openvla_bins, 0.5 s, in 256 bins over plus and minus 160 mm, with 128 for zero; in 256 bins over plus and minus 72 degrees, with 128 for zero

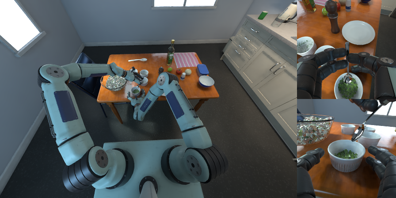R -122 -64 1002, -18 -67 72, 98 -15 10, 109, tips 0 -68 177, 15 63 178, -15 63 178. L -63 -173 942, 70 15 70, 42 71 -57, 0, tips 0 13 159, 15 -8 160, -15 -8 160. Camera 1575, 0 -57 -82

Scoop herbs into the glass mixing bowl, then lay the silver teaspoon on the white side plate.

127 124 133 128 128 128 156 128 133 128 128 122 128 128 122 128 128 128 128 128 128 128 0 128 128 128 128 128 128 128 128 128
